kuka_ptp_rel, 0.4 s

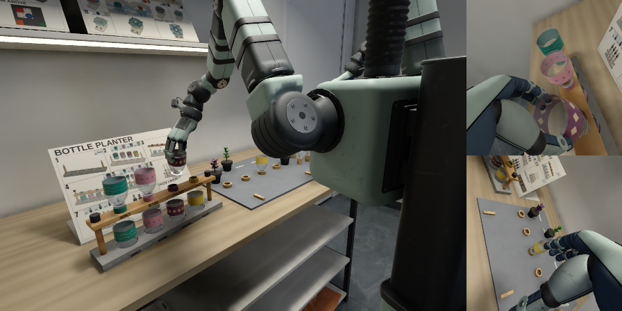R joints 170 -9 -46 121 -69 -34 -42, 388 -236 1133, 1 0 -100, 64 76 1, 81, tips 13 -10 103, 18 89 104, 3 90 105, -11 90 102. L joints 153 4 4 112 50 -44 107, 422 353 1027, 27 7 -96, 69 -71 14, 49, tips 12 -6 105, 20 -67 105, 5 -67 105, -8 -30 53. Torso joints 712. Base. Camera -284 471 1218, 88 -38 -28, -41 -91 -5

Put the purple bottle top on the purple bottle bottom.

L: PTP_REL {A1 -0.69, A2 2.09, A3 -1.12, A4 0.08, A5 1.02, A6 -0.78, A7 4.49}
L: GRIP(34.2)
